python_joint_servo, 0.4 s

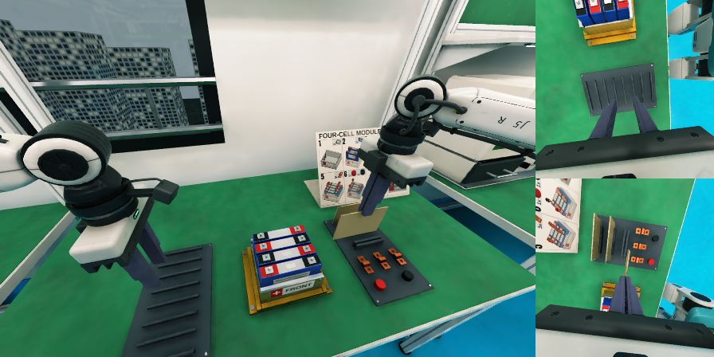R joints 112 66 -98 109 -77 98 -48, 416 -323 201, 0 2 -100, -100 -3 0, 2. L joints 109 44 -99 118 104 -88 -16, 383 163 166, 0 0 -100, -100 -2 0, 38. Torso joints 333. Base. Camera 156 -18 519, 80 -17 -58, -21 -98 0
right.servo_j([1.954, 1.145, -1.707, 1.894, -1.343, 1.710, -0.844])
right.gripper.move(0.002)
left.servo_j([1.904, 0.770, -1.728, 2.056, 1.820, -1.529, -0.285])
left.gripper.move(0.038)
torso.move(0.333)
base.move(0.000, 0.000, 0.000)

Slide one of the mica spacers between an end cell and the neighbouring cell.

right.servo_j([1.995, 0.965, -1.633, 1.954, -1.215, 1.706, -0.584])
right.gripper.move(0.000)
left.servo_j([1.903, 0.771, -1.728, 2.057, 1.819, -1.528, -0.285])
